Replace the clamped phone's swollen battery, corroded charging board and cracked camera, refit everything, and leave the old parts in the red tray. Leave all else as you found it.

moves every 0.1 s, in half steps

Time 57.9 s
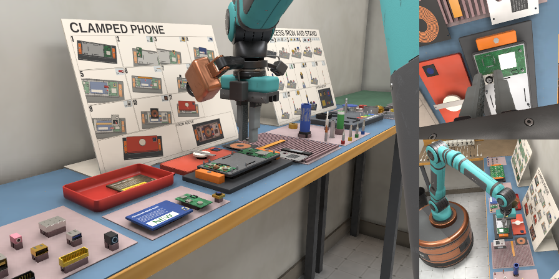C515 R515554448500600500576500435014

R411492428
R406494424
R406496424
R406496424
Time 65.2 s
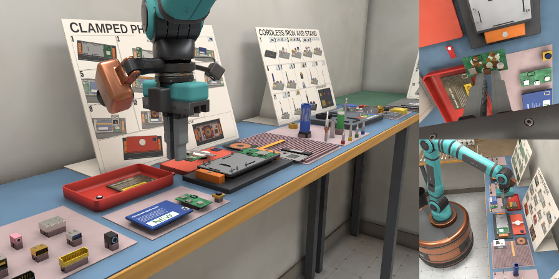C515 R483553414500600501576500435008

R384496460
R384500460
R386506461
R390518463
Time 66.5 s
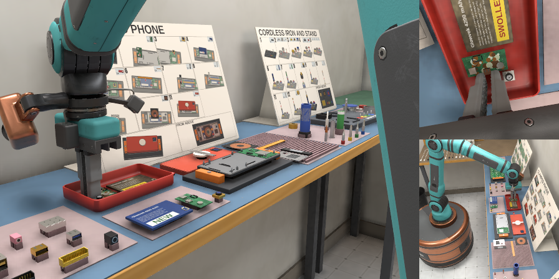C515 R449565403499600499577501436008

R501498498500500500505
hold
hold
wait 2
R503478499
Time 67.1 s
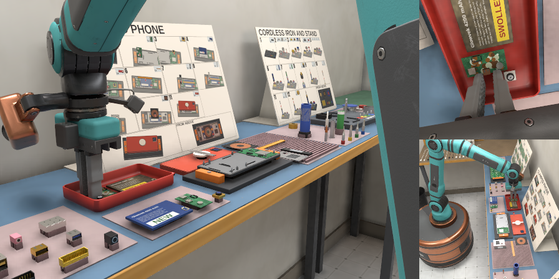C515 R449565403499600499577500436013

R510458498
R533438494503500499500
R561434489503502497506
R589448485504502495500
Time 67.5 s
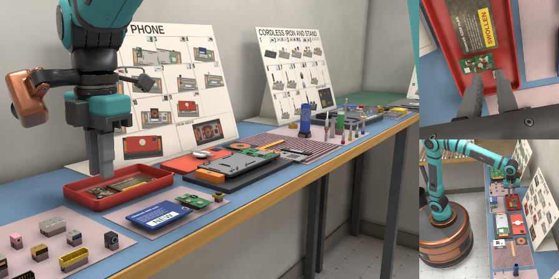C515 R454556402499600500577501436018

R606470484504502495500
R616490481504500495500
R618496482506500496500
R616504481505500493500
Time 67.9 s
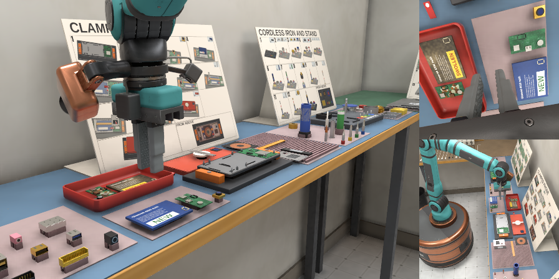C515 R477553400502600504576501436019

R609512483505500493500
R582522486
R554526490
R526520496
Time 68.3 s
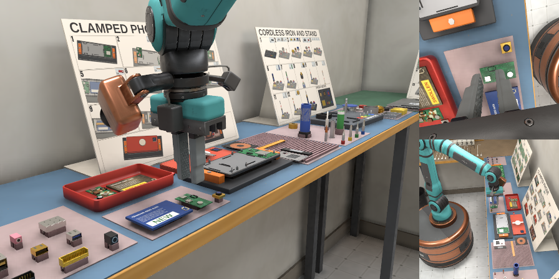C515 R491557398504600505576500436019

hold
hold
hold
R502512496
R502526496
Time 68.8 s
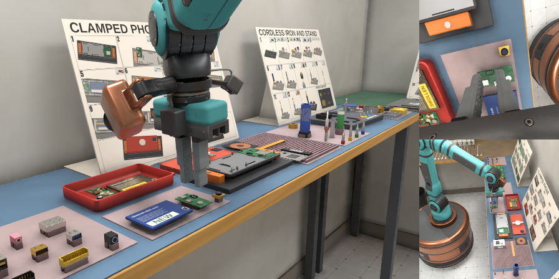C515 R491558398504600505576500436019

R501530498
R501524498
R501514498
hold
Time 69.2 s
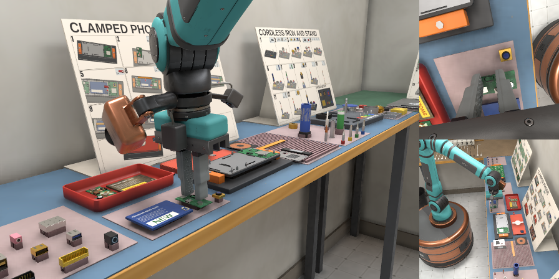C515 R491563398504600505576500435019

hold
R501500498502500501491
hold
hold
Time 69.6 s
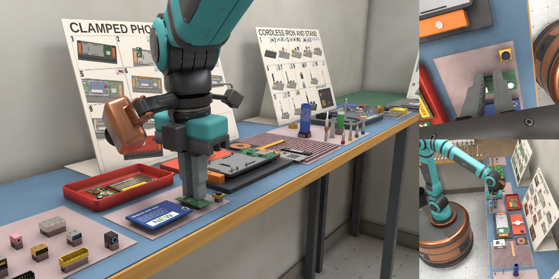C515 R491563398504600506576500435012

hold
hold
R501500498500500500497
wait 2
R501482498
R503462503
R511444526
R523442555
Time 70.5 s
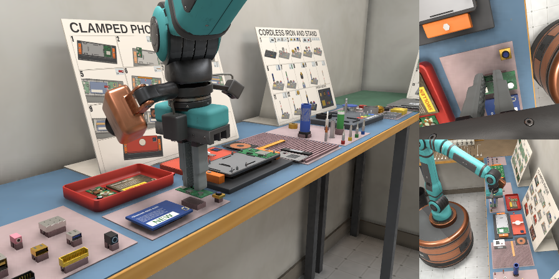C515 R492558399504600506576500436012

R532458583
R538476596
R540494601
R539504594
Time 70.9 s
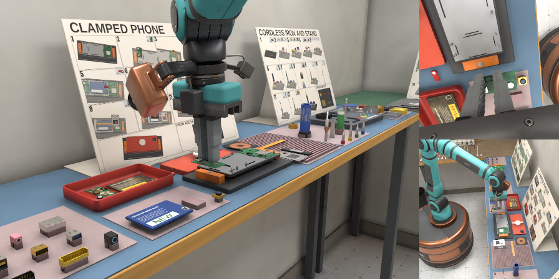C515 R498553416504600505576501435012

R531516571
R520522545
R509516521
hold
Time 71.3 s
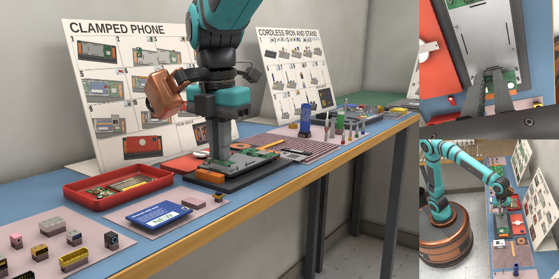C515 R502557427504600505576500435012

hold
hold
R502504496
R501512498500498500500
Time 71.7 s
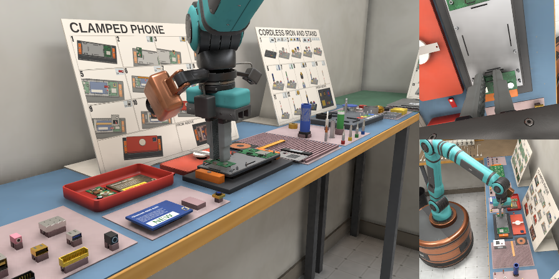C515 R502557427504600506576500435012

R501516498
R501514498
R502512496
R501516498
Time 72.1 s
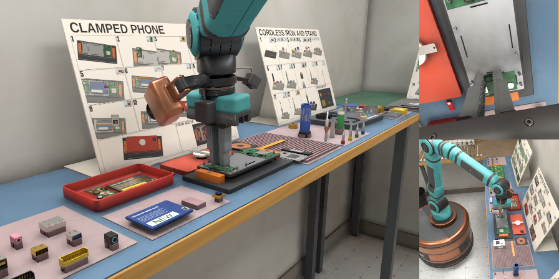C515 R502559427504600506577500436012

R501516498
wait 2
R501508498
R502500496500500500507
hold
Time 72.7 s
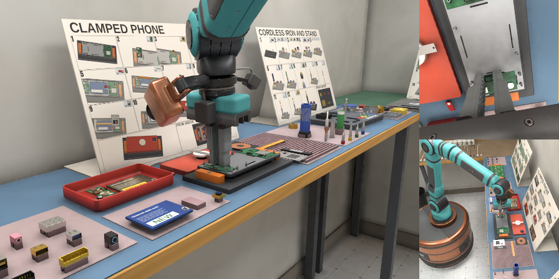C515 R502559427504600505577500436017

R502500496
hold
hold
R502500496500500500500
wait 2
R500480489
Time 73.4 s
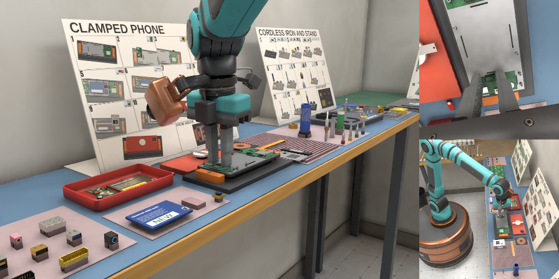C515 R502559427504600506577501436019

R500462474
R498456438497500503500
R496466405496502505494
R495486383493502506500
